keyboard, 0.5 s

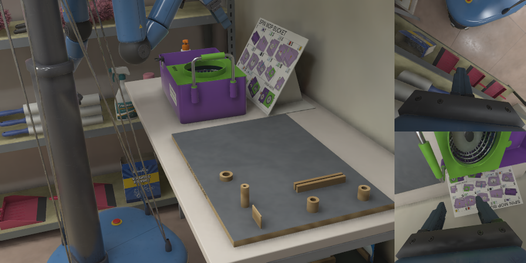R 67 342 1586, 49 86 16, -24 -4 97, 70. L -609 817 1903, 0 100 0, -77 0 -63, 0. Base. Camera 1487, -2 43 90, 100 6 0

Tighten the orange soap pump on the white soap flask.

R> a5 f5 w17 k2 q4 x14 B 1 0 0.0
